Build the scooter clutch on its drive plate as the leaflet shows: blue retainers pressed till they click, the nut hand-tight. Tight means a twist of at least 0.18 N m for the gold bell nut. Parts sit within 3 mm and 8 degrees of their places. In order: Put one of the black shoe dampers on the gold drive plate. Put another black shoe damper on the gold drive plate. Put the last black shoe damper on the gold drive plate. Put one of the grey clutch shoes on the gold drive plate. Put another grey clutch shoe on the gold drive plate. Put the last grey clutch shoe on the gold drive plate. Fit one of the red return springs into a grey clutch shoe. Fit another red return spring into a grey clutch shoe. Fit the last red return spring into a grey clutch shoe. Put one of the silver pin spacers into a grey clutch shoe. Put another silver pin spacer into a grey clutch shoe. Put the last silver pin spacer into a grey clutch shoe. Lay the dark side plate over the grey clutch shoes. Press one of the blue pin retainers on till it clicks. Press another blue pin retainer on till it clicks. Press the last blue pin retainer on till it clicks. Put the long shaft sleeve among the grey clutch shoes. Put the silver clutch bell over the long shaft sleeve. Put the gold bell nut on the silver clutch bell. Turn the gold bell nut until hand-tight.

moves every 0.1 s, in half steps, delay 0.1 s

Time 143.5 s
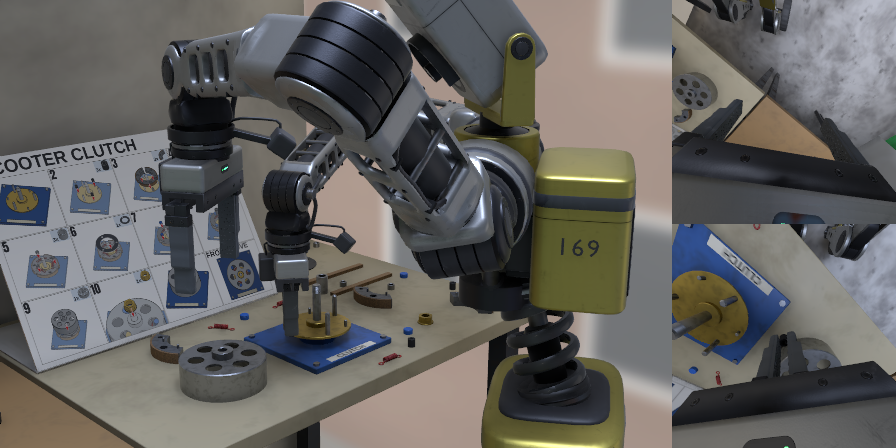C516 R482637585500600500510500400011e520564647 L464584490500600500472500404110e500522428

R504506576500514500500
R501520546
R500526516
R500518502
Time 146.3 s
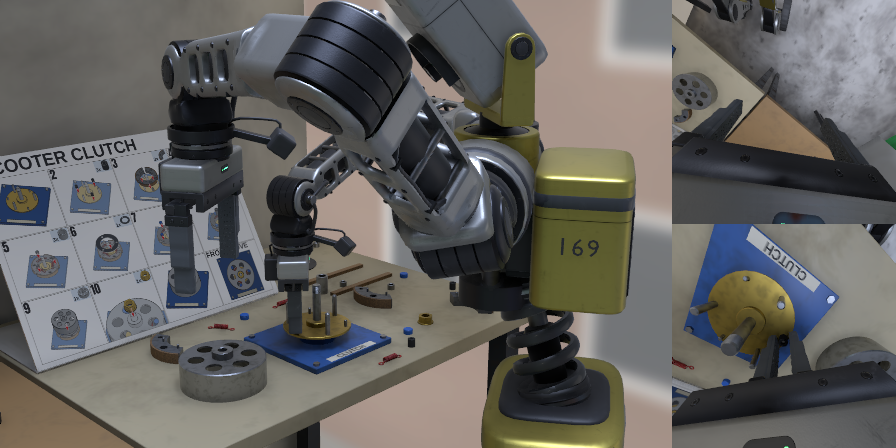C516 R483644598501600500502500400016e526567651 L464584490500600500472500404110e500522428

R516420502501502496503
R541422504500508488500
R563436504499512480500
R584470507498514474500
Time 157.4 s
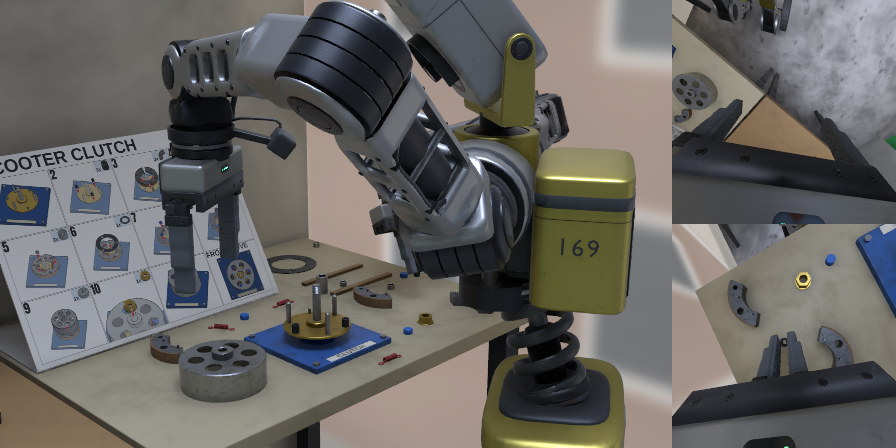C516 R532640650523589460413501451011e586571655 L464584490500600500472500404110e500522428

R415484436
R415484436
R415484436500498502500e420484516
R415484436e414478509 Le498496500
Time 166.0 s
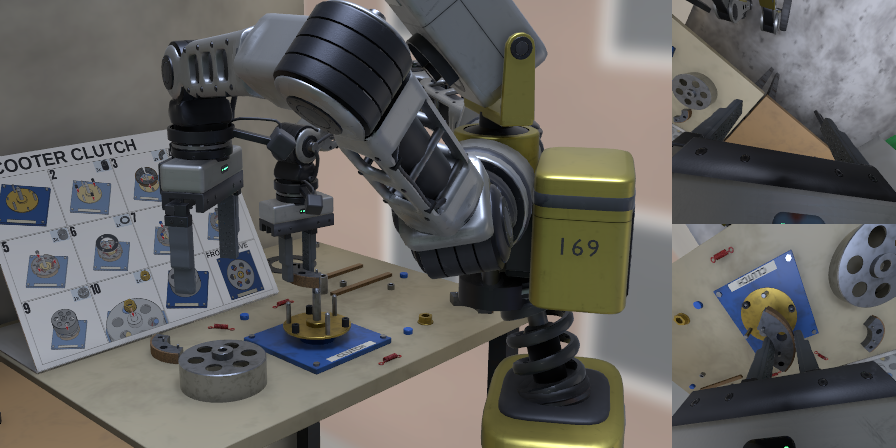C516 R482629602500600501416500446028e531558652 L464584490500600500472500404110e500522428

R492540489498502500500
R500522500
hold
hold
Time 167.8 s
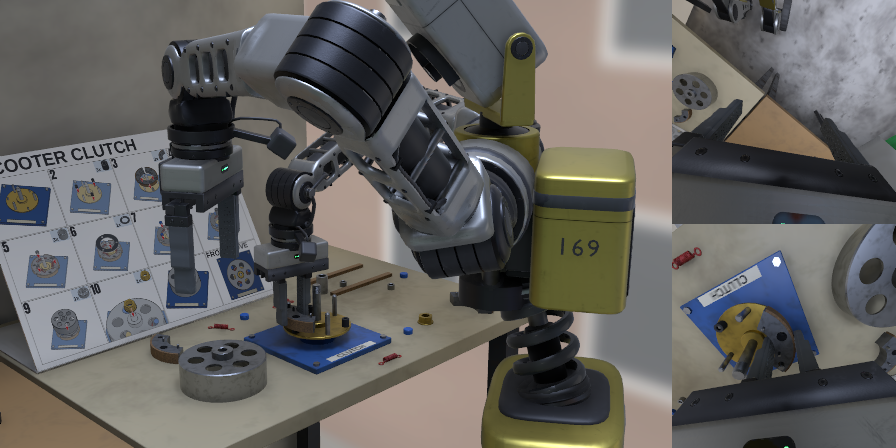C516 R481644601499600501416500446028e527565651 L464584490500600500472500404110e500522428

hold
hold
hold
R500502500500500500510
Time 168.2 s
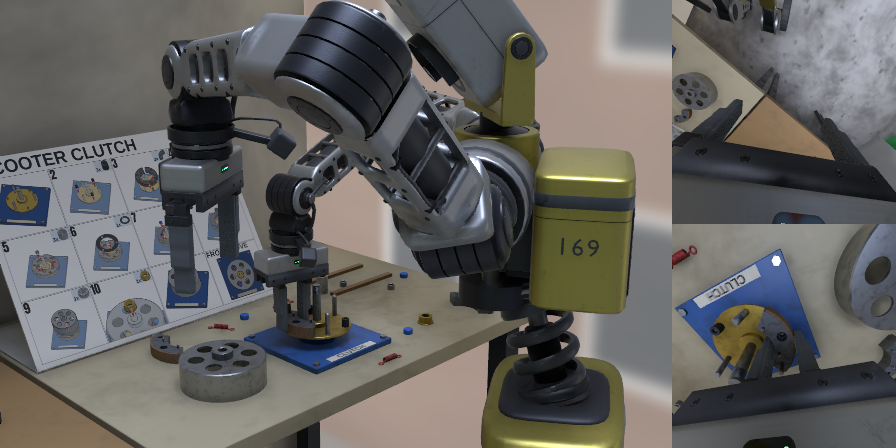C516 R481645601499600501416500446028e527566651 L464584490500600500472500404110e500522428

R500502500500500500505
hold
hold
hold
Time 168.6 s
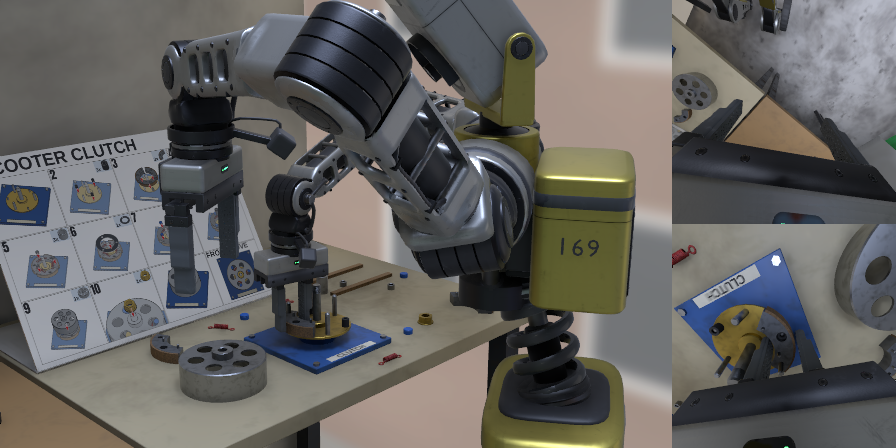C516 R481645601499600501416500446033e527566651 L464584490500600500472500404110e500522428

hold
R500478500
R496458501e507476503
R478446499e491470491
R453446497500502500503
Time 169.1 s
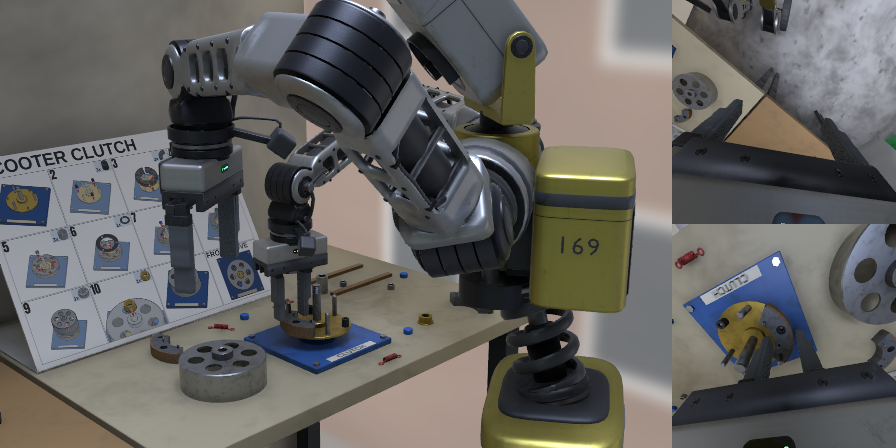C516 R479638601499600501416499446033e527562651 L464584490500600500472500404110e500522428

R424462493
R401482491
R391502490500500498500
R392510492500502498504
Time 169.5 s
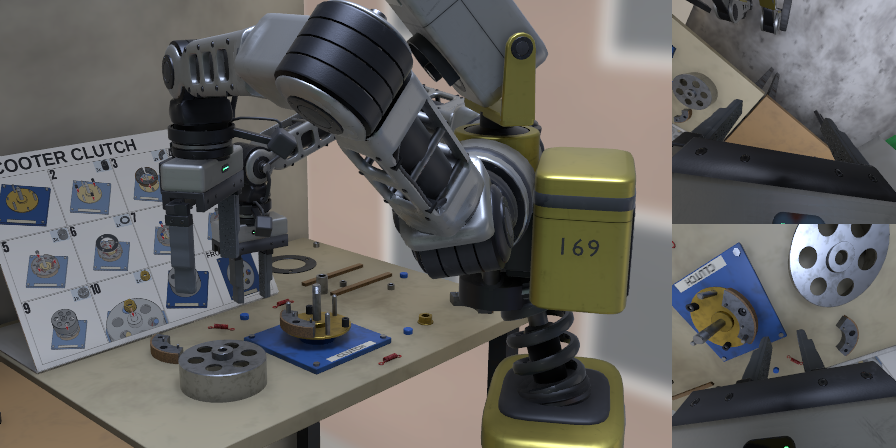C516 R459633599500600501415500447036e514561642 L464584490500600500472500404110e500522428

R392516492
R394522492
R399532491
R412540493500502502500
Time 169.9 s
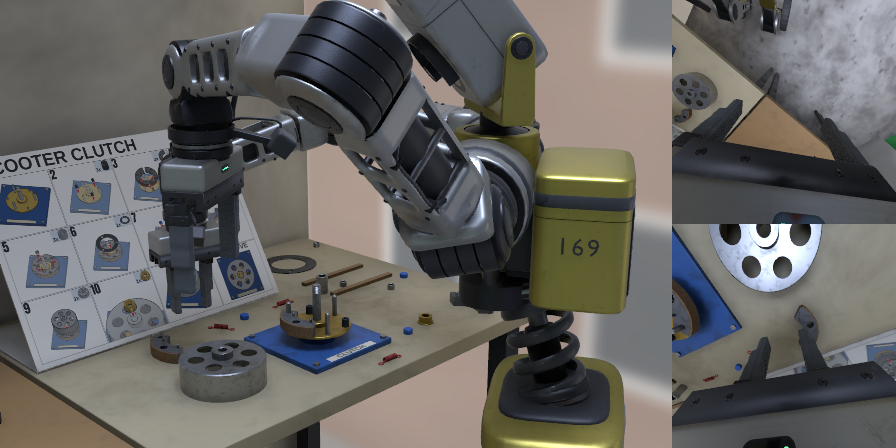C516 R439636598501600500415501448040e503565631 L464584490500600500472500404110e500522428

R443542497
R476538500500500502503
R494524503
hold
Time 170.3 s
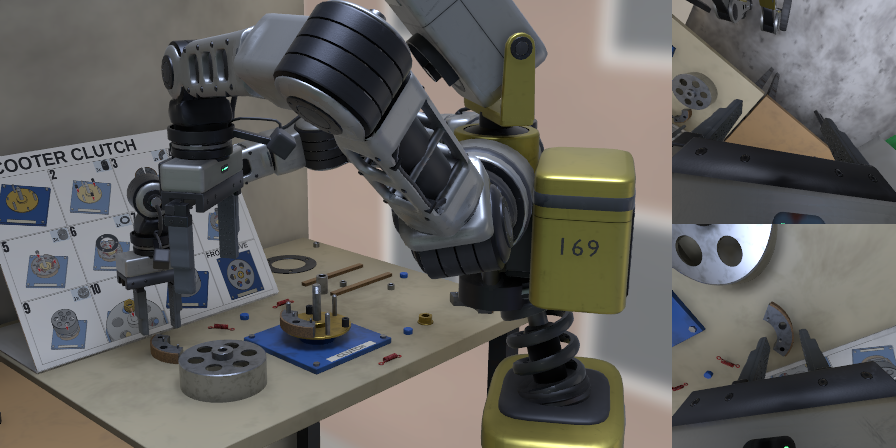C516 R429645597501600500414500448043e495572619 L464584490500600500472500404110e500522428

hold
hold
hold
R498512500
R498526500
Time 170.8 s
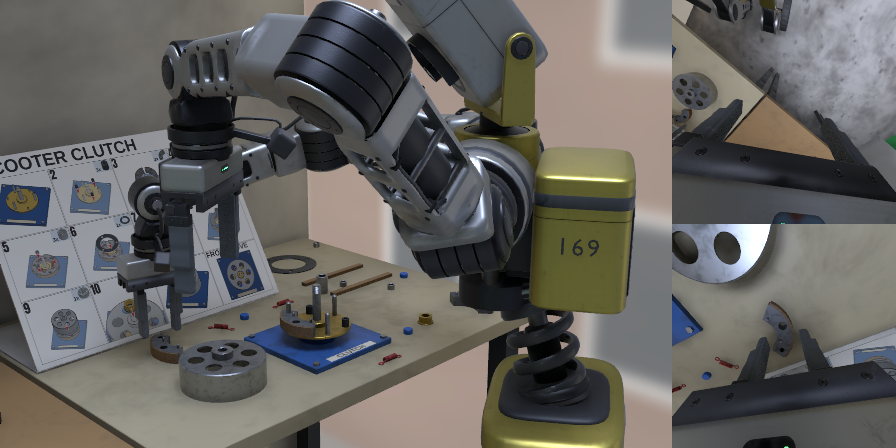C516 R428646597500600500414500448043e495573619 L464584490500600500472500404110e500522428

R500532500
R500532500
R500526500
R500516500
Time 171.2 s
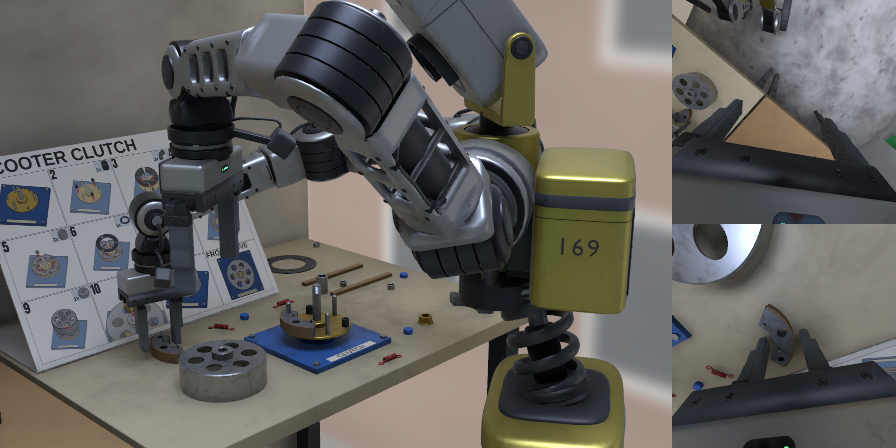C516 R428653597500600500414500448043e495577617 L464584490500600500472500404110e500522428

R500508500
hold
hold
R500500500500500502460
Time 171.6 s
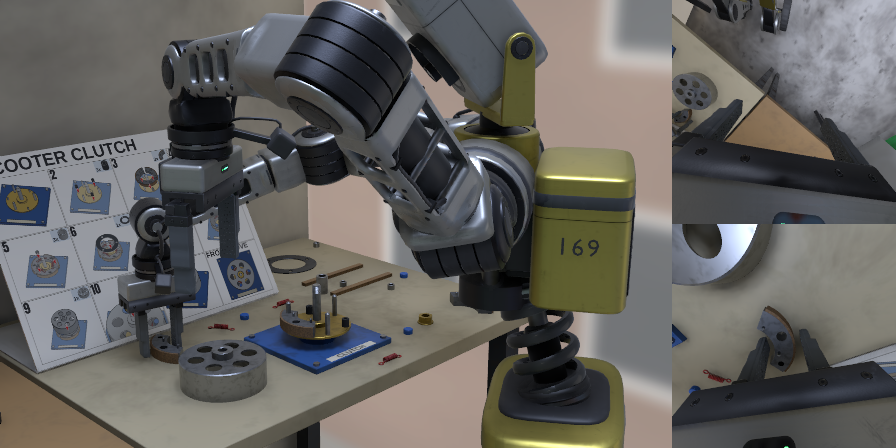C516 R428654597500600500414500448043e494578617 L464584490500600500472500404110e500522428

R500500500500500502460
R500498502500500500468
hold
hold
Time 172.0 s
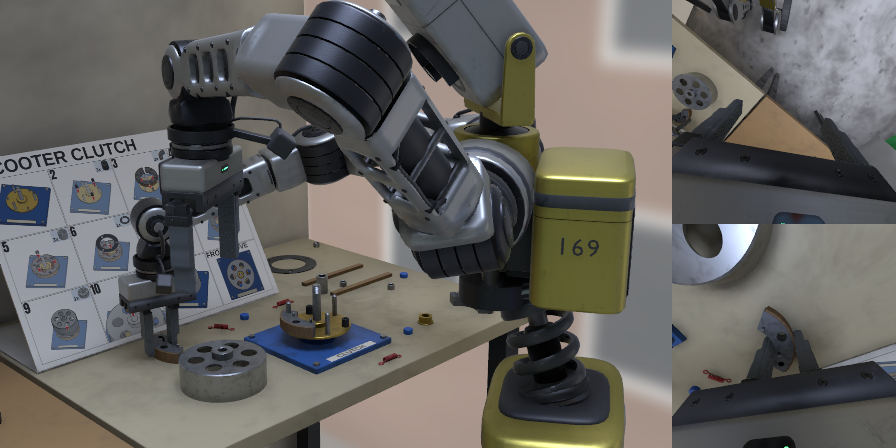C516 R429654597500600500414500448028e495577618 L464584490500600500472500404110e500522428

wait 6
R500498498
hold
hold
hold
R505474503500504500500
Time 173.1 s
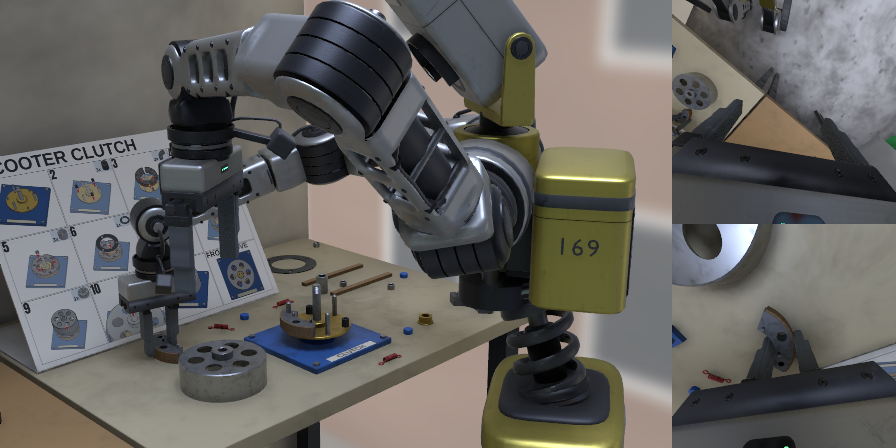C516 R428654597500600500414500448028e495577617 L464584490500600500472500404110e500522428

R511454504500510500500
R524452509500522500500e515458534
R536462513500532500500
R539472514500536500500
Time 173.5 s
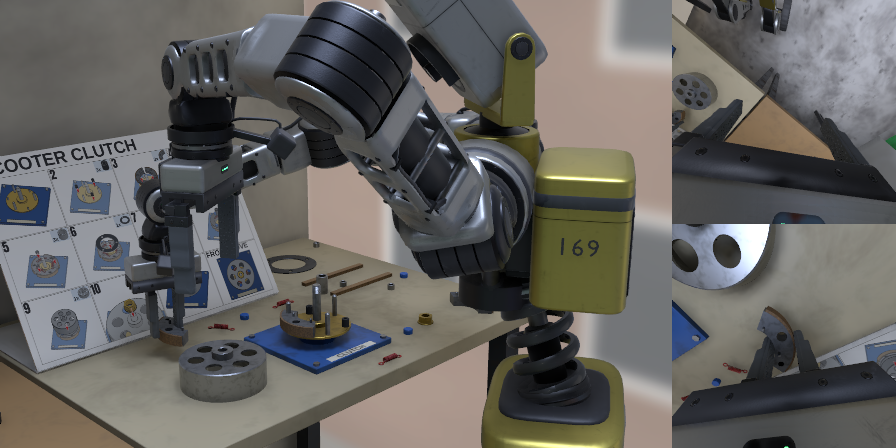C516 R433645599499600500407499462028e498570625 L464584490500600500472500404110e500522428

R539480514500538498500
R539484514500538498500
R541486514500538500500
R541486514500538500500
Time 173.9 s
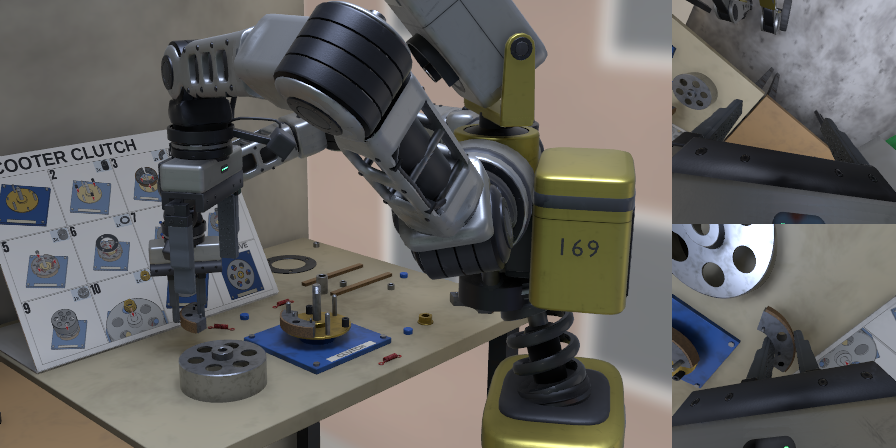C516 R441641601499600500401500487028e502567631 L464584490500600500472500404110e500522428

R540486512500538498500
R538486512500538498500
R539486514500536500500
R539486514500536500500
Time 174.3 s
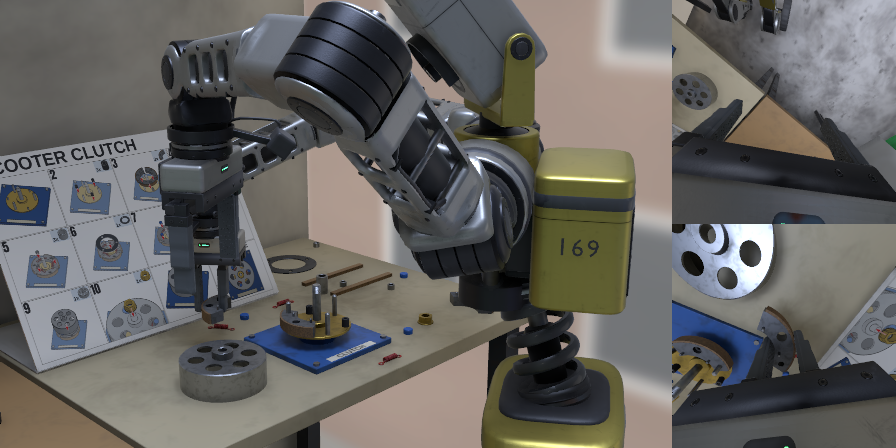C516 R451638605500600501402500519028e511563639 L464584490500600500472500404110e500522428

R539486514500538500500
R541488514500538500500
R541488514500538500500
R539486514500538498500
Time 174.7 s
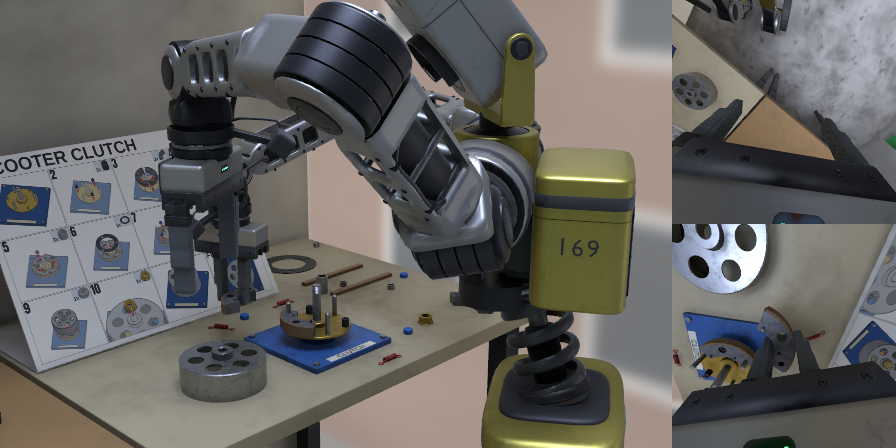C516 R460635608499600501412499547028e518561645 L464584490500600500472500404110e500522428

R539486514500538498500
R538486512500536500500
R539486514500536500500e535488519
R539488514500538500500e537488519
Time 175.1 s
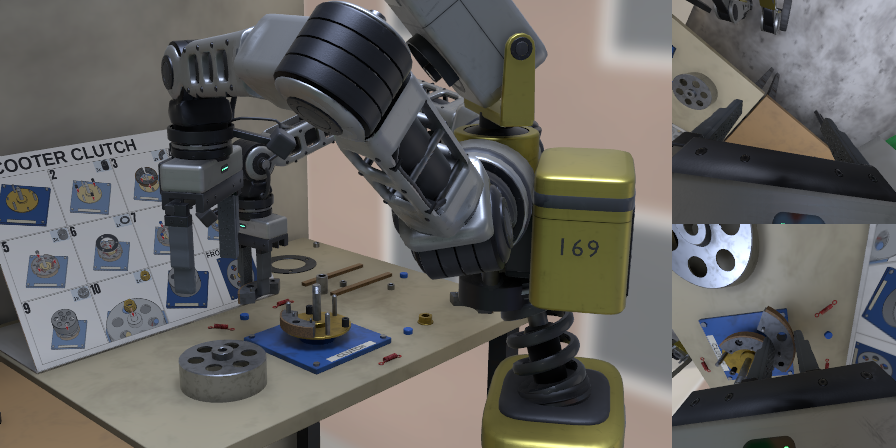C516 R468633611500600501428499570028e526559650 L464584490500600500472500404110e500522428

R538486512500538500500e539490518
R541486514500536500500
R541486514500536498500
R539488514500538498500
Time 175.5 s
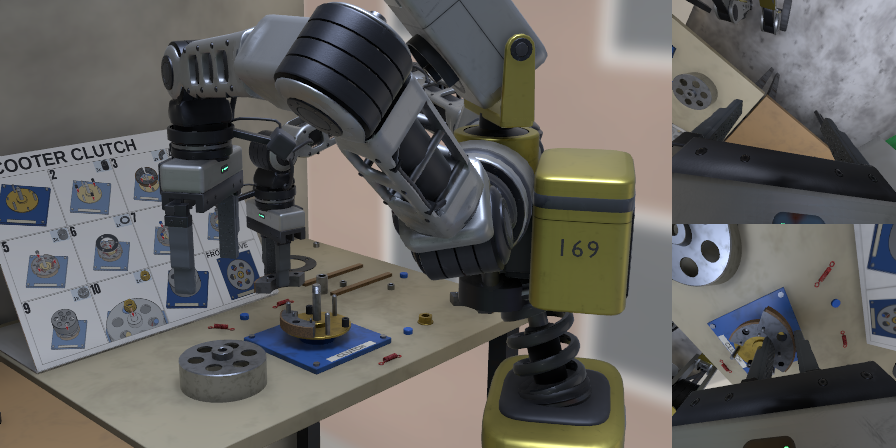C516 R477630614500600500451500587028e535558654 L464584490500600500472500404110e500522428

R538488512500538500500
R539490514500538500500
R539494514500538500500
R538502512500536500500
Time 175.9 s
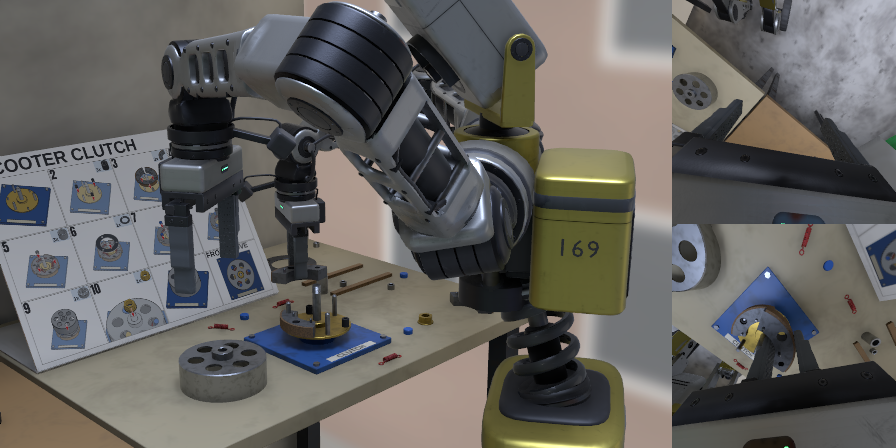C516 R485628617500600500479500598028e544559657 L464584490500600500472500404110e500522428

R534512511500532500500
R524524509500520498500
R511532504500508498500
R502522502
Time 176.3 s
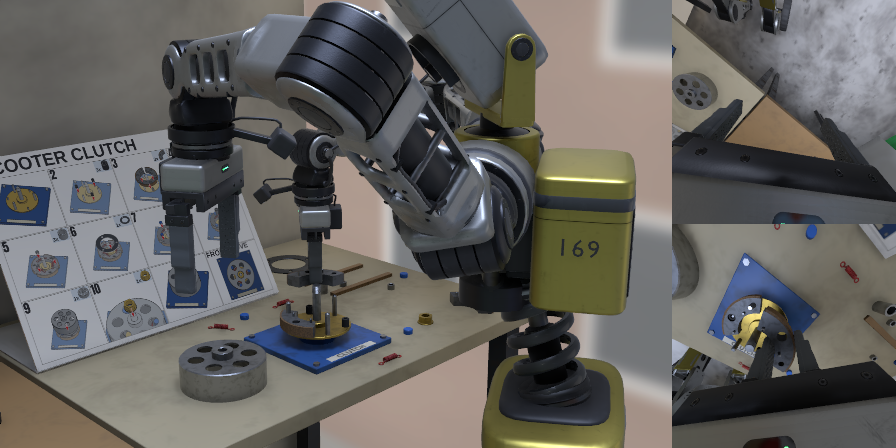C516 R491632619501600500495500600028e549561658 L464584490500600500472500404110e500522428

hold
hold
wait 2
R500502498500502500500
R499506496
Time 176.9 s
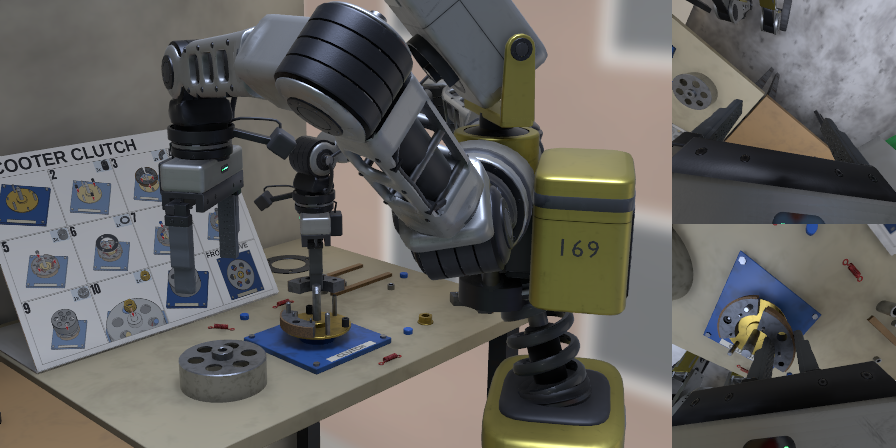C516 R491634619500600500495500600028e548562658 L464584490500600500472500404110e500522428

R499508496
R500508498498500502500
R500510500
R502512500500500500500
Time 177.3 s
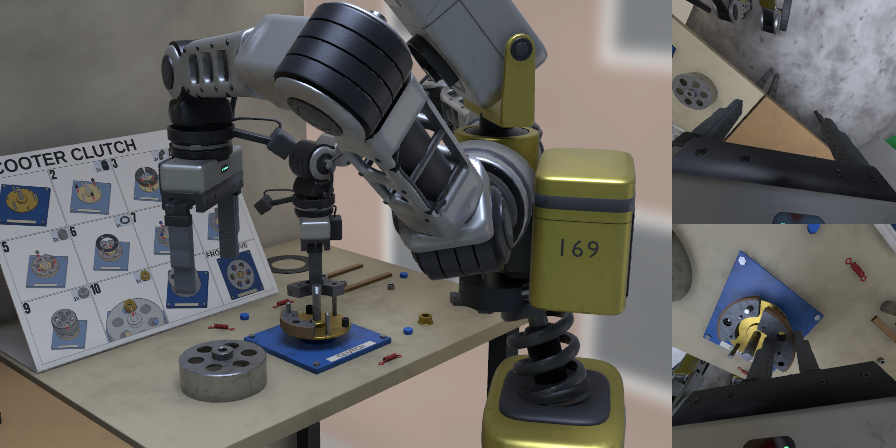C516 R491636618500600500496500600028e548563658 L464584490500600500472500404110e500522428

R500518500e490498498
R500526498
R500528500
R500526500
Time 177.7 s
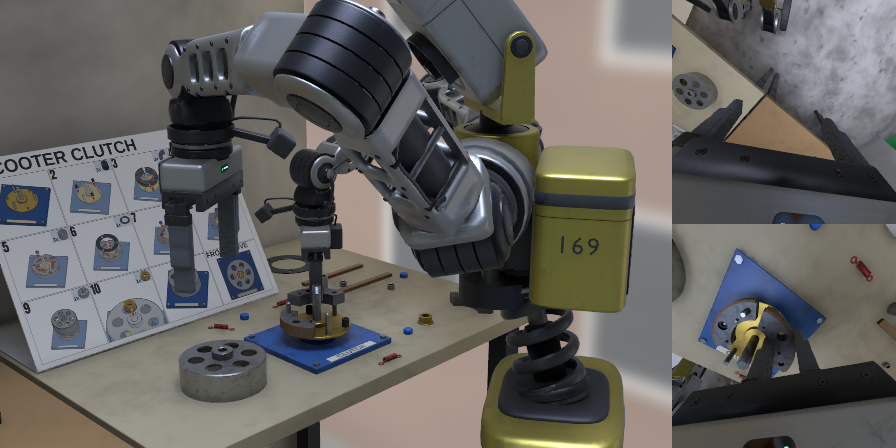C516 R491641618500600500496500600028e546563658 L464584490500600500472500404110e500521428

R500518500
R500512500
hold
hold
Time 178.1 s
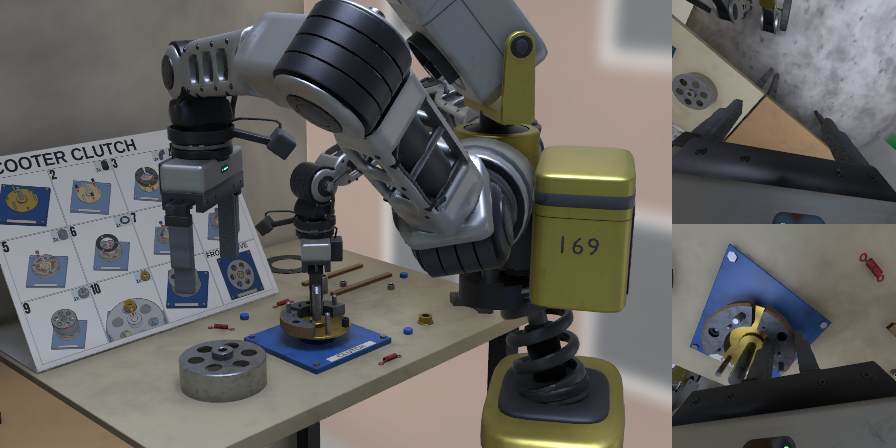C516 R491645618500600500496500600028e546564658 L464584490500600500472500404110e500522428

hold
hold
R500500500
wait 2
R500502500500500500510
R500502500500500500505
hold
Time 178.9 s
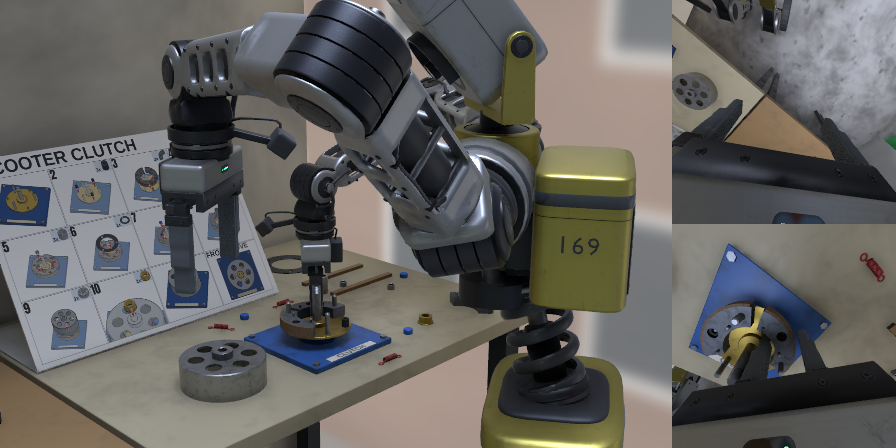C516 R491645619500600500496500600033e546564658 L464584490500600500472500404110e500521428

hold
hold
hold
R500480500
R504460501
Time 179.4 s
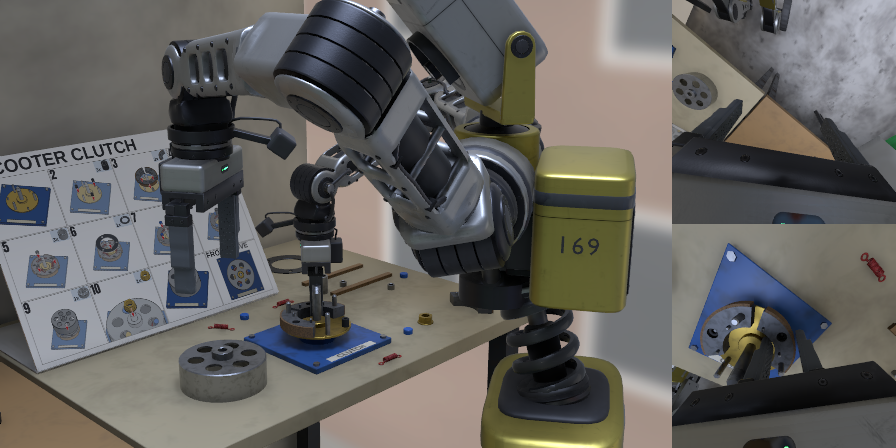C516 R491644618500600500496500600033e546564658 L464584490500600500472500404110e500522428

R519448507499504496500
R537448519501506492503
R563460531500508486500
R587478541499512482500
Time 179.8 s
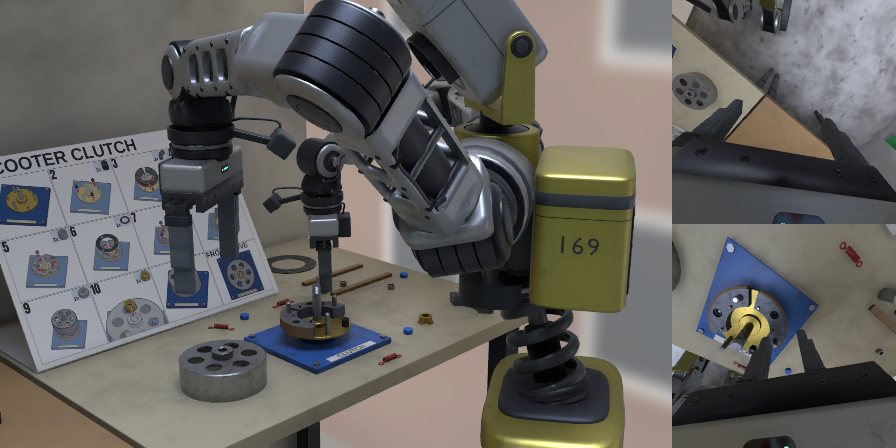C516 R497634621504600500499500600036e552563659 L464584490500600500472500404110e500521428

R598492546501514480500
R600502545501512478500
R600508543499512478500
R600510545499514478504e588534478
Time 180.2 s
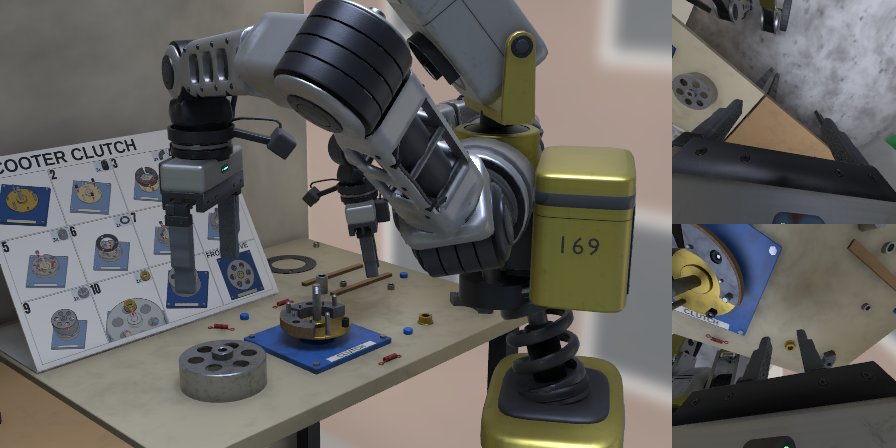C516 R518633631519598498509500600036e571567659 L464584490500600500472500404110e500522428

R600510545499514478500e585534475
R598512544497514478505e576528470
R598514544497512478500e568510469
R598518544497512478500e562494470
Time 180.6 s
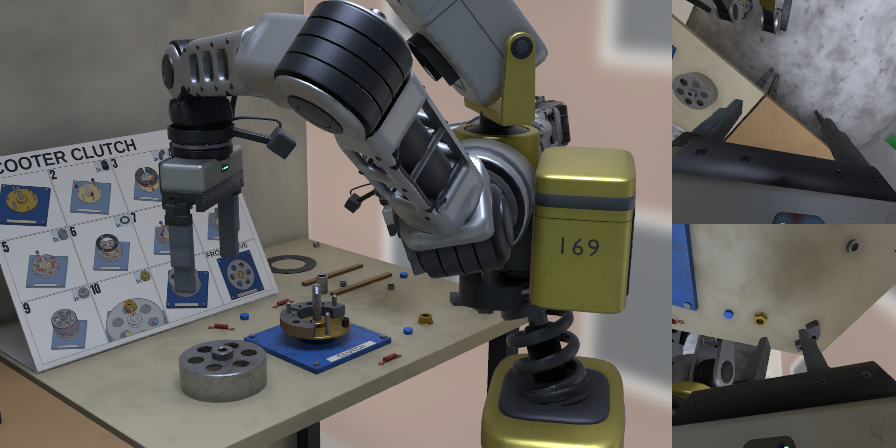C516 R542635641535593492520501598041e594574651 L464584490500600500472500404110e500522428

R592526543497512480500e551484474
R576532537498510484500e533484481
R548536523498506490500
R520534509
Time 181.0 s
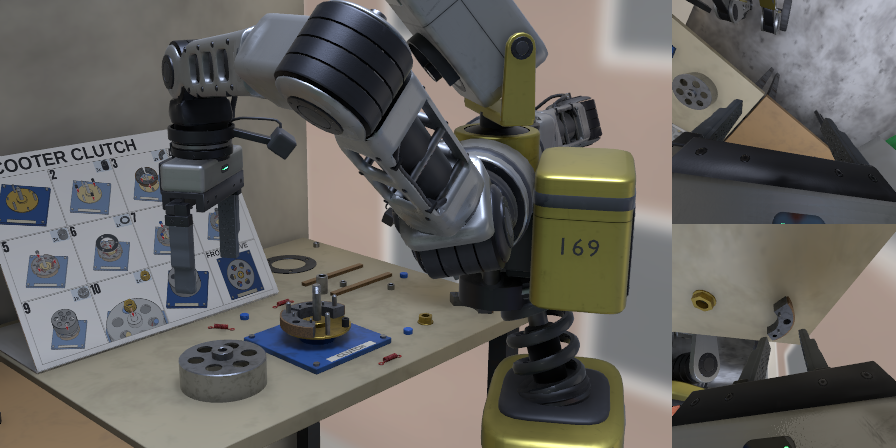C516 R558642649544589487528501596041e602572647 L464584490500600500472500404110e500522428

R505520503502500498500
hold
hold
hold
hold
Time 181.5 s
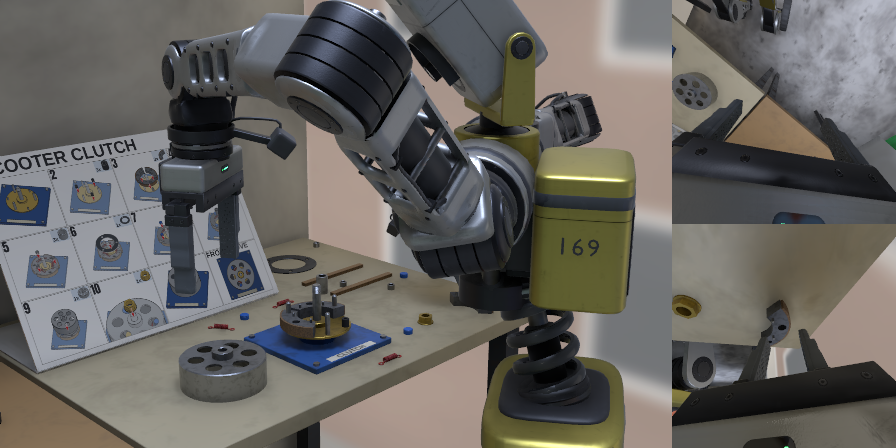C516 R559645649545588487528500596041e601571647 L464584490500600500472500404110e500522428

R496512501498502500500
R494524501
R496530501
R498532500
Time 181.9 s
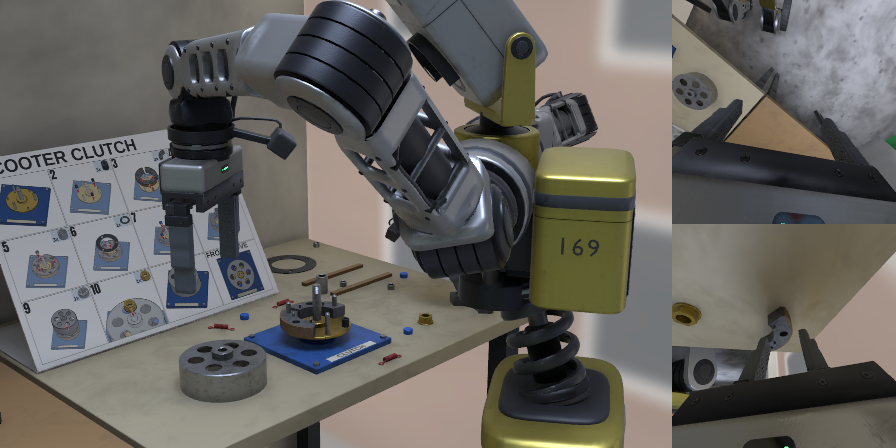C516 R558648649545588486528500596041e600571648 L464584490500600500472500404110e500522428

R498526500
R500516500
hold
R500502500
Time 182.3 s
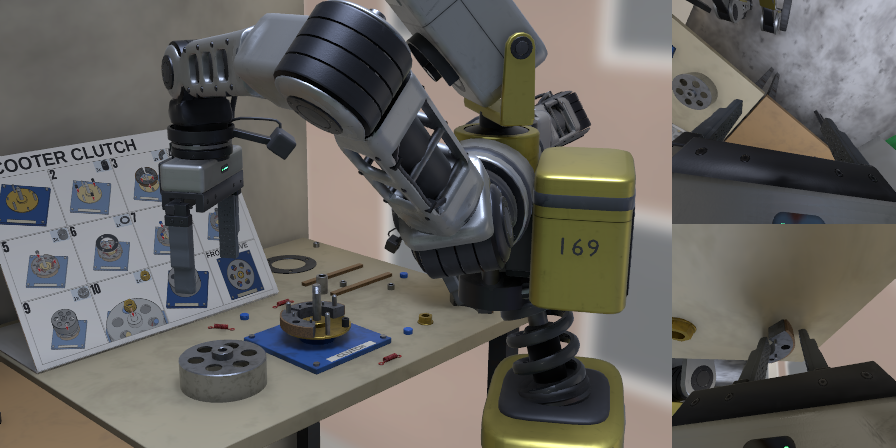C516 R558653649545588486528500596041e597571650 L464584490500600500472500404110e500522428

R498500500500500500460
hold
R500500500
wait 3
R494480499
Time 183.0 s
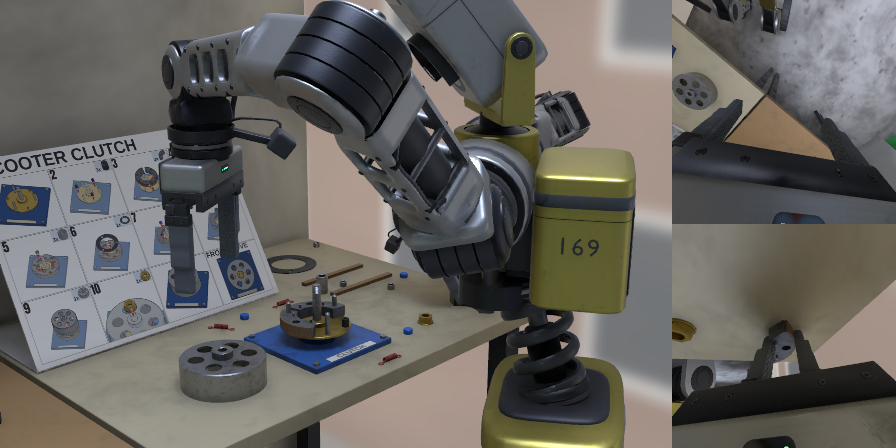C516 R558653649545588486528500596028e597571650 L464584490500600500472500404110e500522428

R482460501
R451458499
R419468500
R403480501
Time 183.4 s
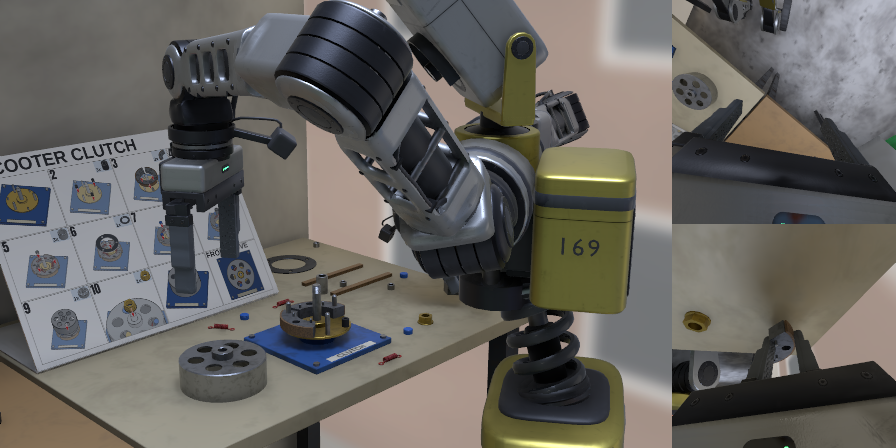C516 R551646649545588486528500596028e590571653 L464584490500600500472500404110e500522428

R399492499
R403506499
R409518498
R437530500502498502500
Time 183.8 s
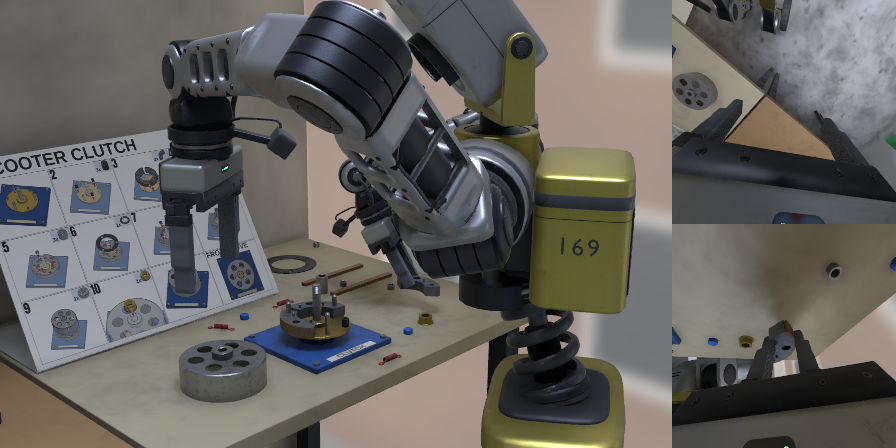C516 R529646649545588486529500596028e568570659 L464584490500600500472500404110e500522428

R470536501e454498505
R492530499500500500500
R498516500
R502508500
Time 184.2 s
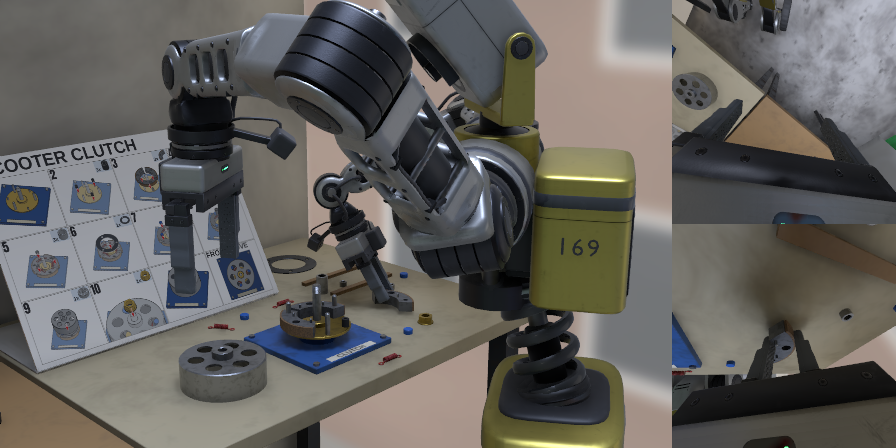C516 R522652649545588487528500596028e561570659 L464584490500600500472500404110e500522428

hold
hold
R500500500500500500514
hold
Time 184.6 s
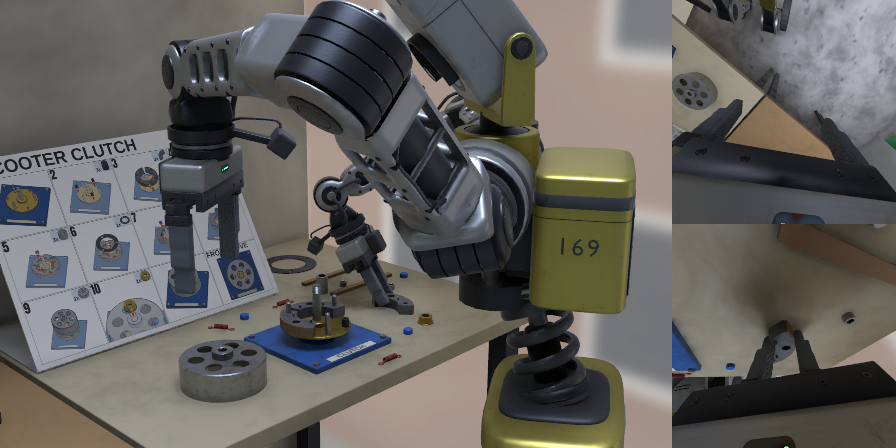C516 R522653649545588487528500596039e561571659 L464584490500600500472500404110e500522428

hold
hold
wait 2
R500482500
R500462500500500502500
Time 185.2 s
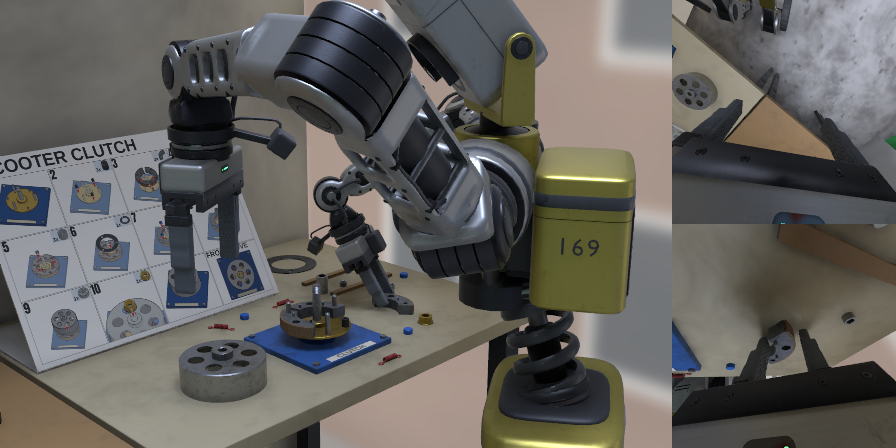C516 R522651649545588487528500596042e562570659 L464584490500600500472500404110e500522428

R500456500503500508500
R502464500504502516500
R502474500506504525500
R502484500509504531500
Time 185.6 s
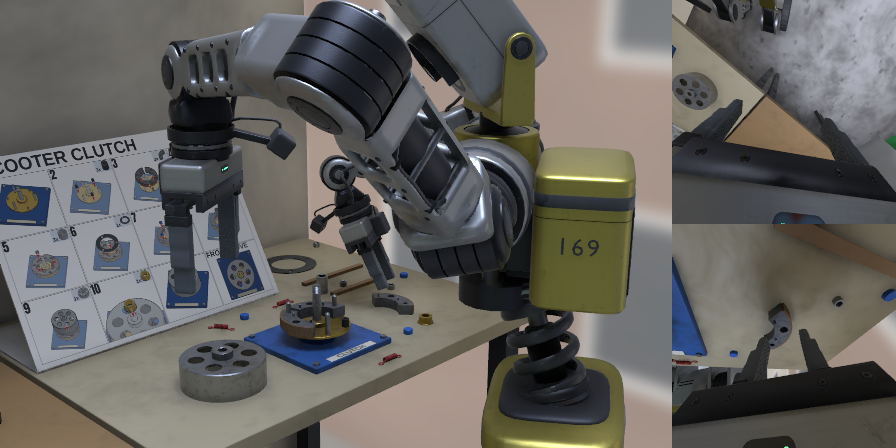C516 R522644649537592489529500596042e568569659 L464584490500600500472500404110e500522428

R502490500511504533500
R500492500511504533500
R500496500511504533500
R500502500508504529500
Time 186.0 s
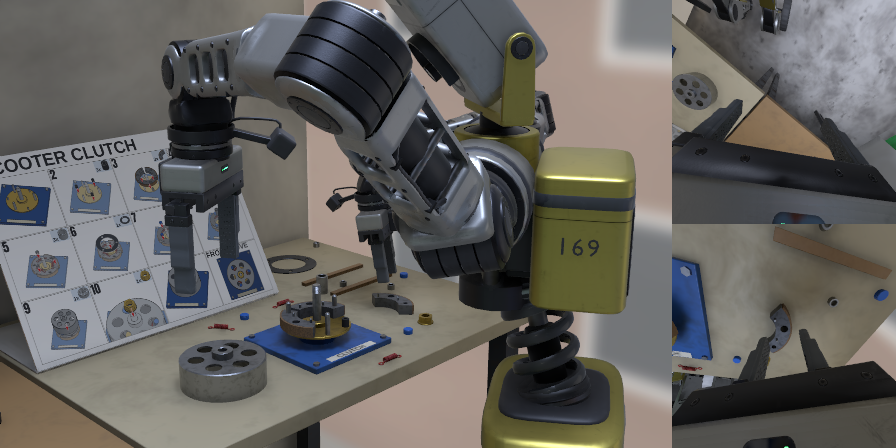C516 R523642649510600497532499595042e588571654 L464584490500600500472500404110e500522428

R500514500505502519500
R500524500503500510500
R500518500
hold
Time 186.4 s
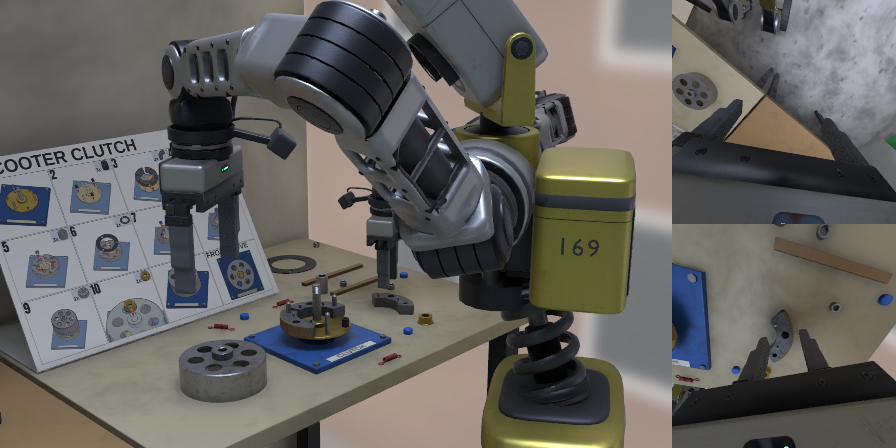C516 R523645649500600500533500594042e592571652 L464584490500600500472500404110e500522428

hold
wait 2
R498512500500502500500
R498526502
R500532502
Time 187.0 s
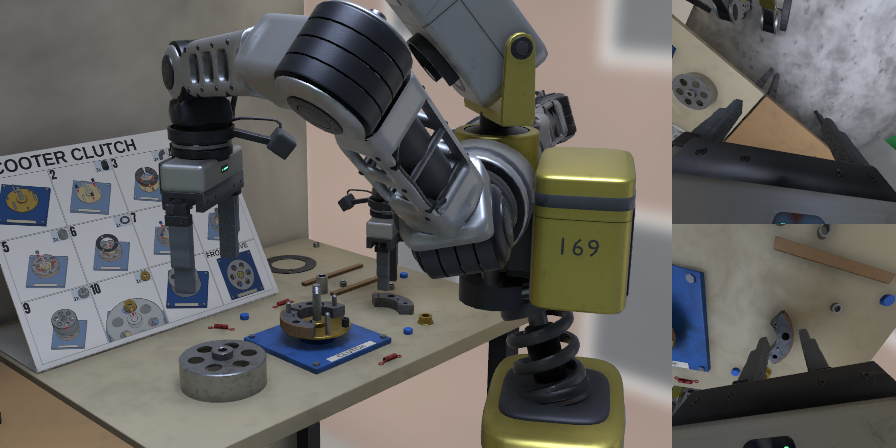C516 R522647649500600500534500594042e591571653 L464584490500600500472500404110e500522428

R500530500
R500524500
R500516500
R500508500
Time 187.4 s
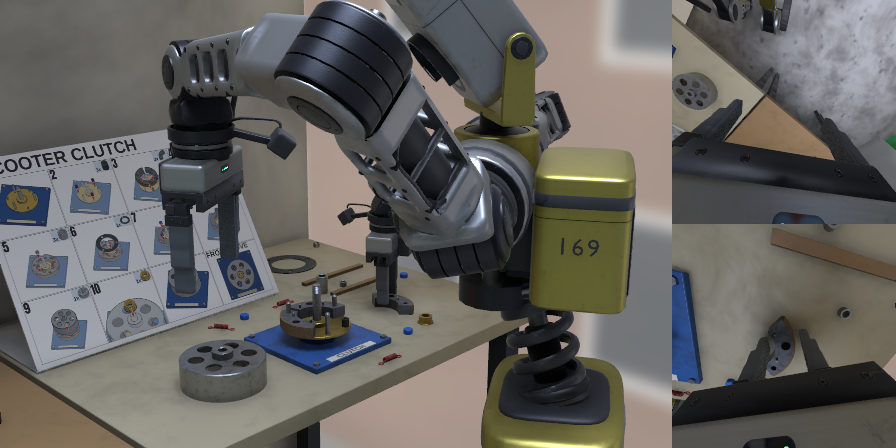C516 R522653649500600500534500594042e589571654 L464584490500600500472500404110e500522428

hold
hold
R500500500500500500460
R500500500500500500460
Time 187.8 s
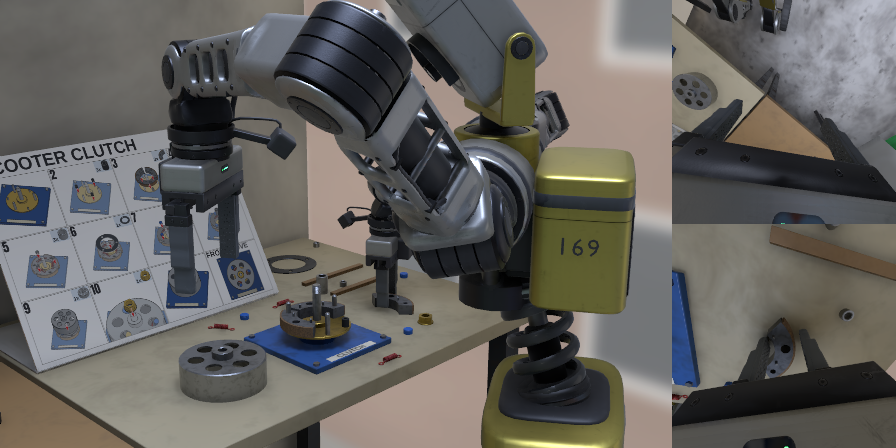C516 R522654649500600500534500594042e589571654 L464584490500600500472500404110e500522428

R500500500500500500466
hold
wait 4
R499478494500504500500
R496456488500510500500e513510492
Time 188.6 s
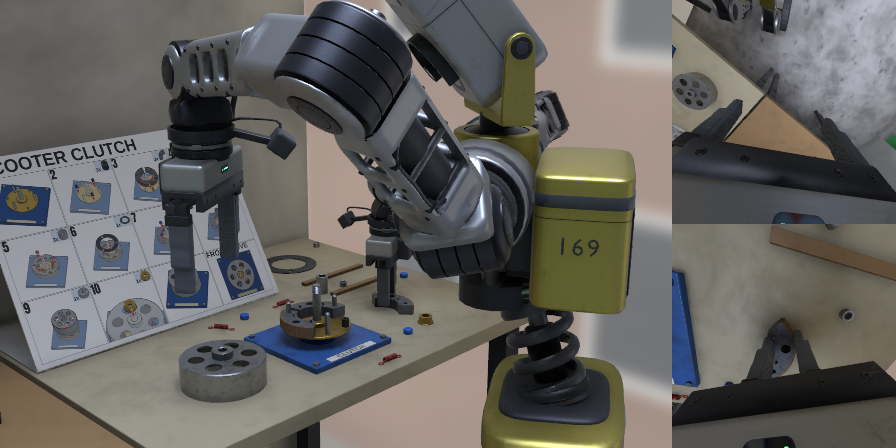C516 R522652649500600500535500594028e589571654 L464584490500600500472500404110e500522428

R488450477500520500500e506510497
R482456464500530500500e491498505
R481464456500536500500e479496507
R481472456498538500500
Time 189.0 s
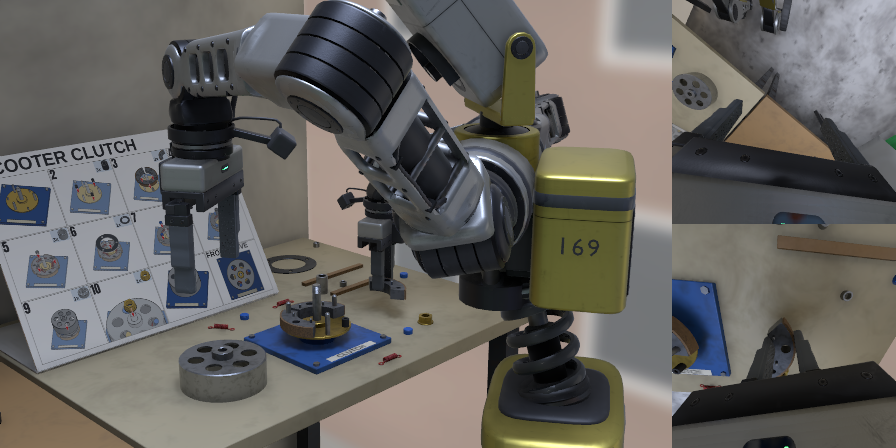C516 R519642642500600500554500584028e588572654 L464584490500600500472500404110e500522428

R479476459498536500500
R481480458500536498500
R481480456500536500500
R481480456500536500500
